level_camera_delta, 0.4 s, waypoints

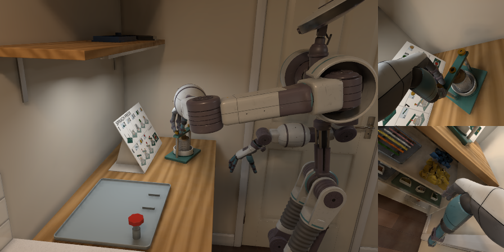R 358 802 1594, 10 99 5, -97 8 23, 119, tips 21 -14 152, 30 130 154, 6 130 155. L -37 514 1483, -4 100 1, 49 3 -87, 15, tips 21 -40 153, 29 -71 153, 6 -80 155. Base. Camera 1555, 1 31 95, 100 -3 0

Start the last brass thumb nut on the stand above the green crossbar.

R501501500500500500500t500500500i500500500m500500500 L496498501505500502502t500501500i500498500m500498500 B500500500
